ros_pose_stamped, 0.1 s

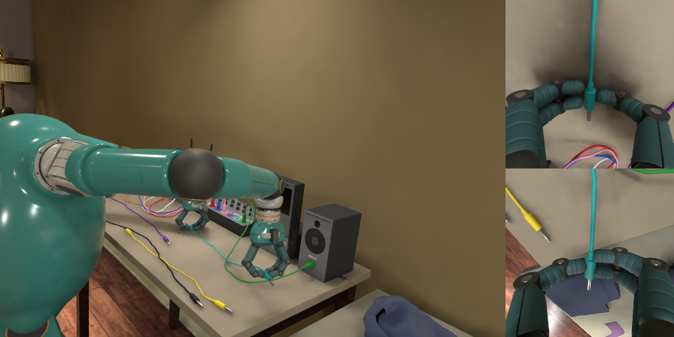R 388 -479 86, -4 -13 -99, 95 -30 0, 6, tips 0 -11 128, 12 11 129, -12 11 130. L 504 48 0, 0 14 -99, -99 11 1, 14, tips 0 16 130, 12 -14 130, -12 -15 131. Base. Camera -238 -1085 554, 66 72 -22, 75 -65 9
right_pose: {position: {x: 0.3875, y: -0.4791, z: 0.0858}, orientation: {x: 0.804, y: 0.591, z: -0.054, w: 0.039}}
right_gripper: {position: 0.0057}
right_thumb: {thumb_x: 0.0000, thumb_y: -0.0114, thumb_z: 0.1282}
right_index: {index_x: 0.0115, index_y: 0.0113, index_z: 0.1292}
right_middle: {middle_x: -0.0115, middle_y: 0.0114, middle_z: 0.1299}
left_pose: {position: {x: 0.5040, y: 0.0483, z: 0.0003}, orientation: {x: -0.666, y: 0.743, z: 0.052, w: 0.047}}
left_gripper: {position: 0.0138}
left_thumb: {thumb_x: 0.0000, thumb_y: 0.0161, thumb_z: 0.1295}
left_index: {index_x: 0.0115, index_y: -0.0144, index_z: 0.1296}
left_middle: {middle_x: -0.0115, middle_y: -0.0152, middle_z: 0.1308}
base: {forward: 0.0000, left: 0.0000, turn_left: 0.000}

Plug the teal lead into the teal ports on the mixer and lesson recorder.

right_pose: {position: {x: 0.3880, y: -0.4791, z: 0.0863}, orientation: {x: 0.804, y: 0.591, z: -0.054, w: 0.039}}
right_gripper: {position: 0.0000}
right_thumb: {thumb_x: 0.0000, thumb_y: 0.0036, thumb_z: 0.1172}
right_index: {index_x: 0.0115, index_y: -0.0010, index_z: 0.1224}
right_middle: {middle_x: -0.0115, middle_y: -0.0025, middle_z: 0.1218}
left_pose: {position: {x: 0.5035, y: 0.0483, z: -0.0020}, orientation: {x: -0.665, y: 0.743, z: 0.053, w: 0.046}}
left_gripper: {position: 0.0097}
left_thumb: {thumb_x: 0.0000, thumb_y: 0.0159, thumb_z: 0.1292}
left_index: {index_x: 0.0115, index_y: -0.0104, index_z: 0.1306}
left_middle: {middle_x: -0.0115, middle_y: -0.0102, middle_z: 0.1308}
base: {forward: 0.0002, left: -0.0001, turn_left: 0.000}
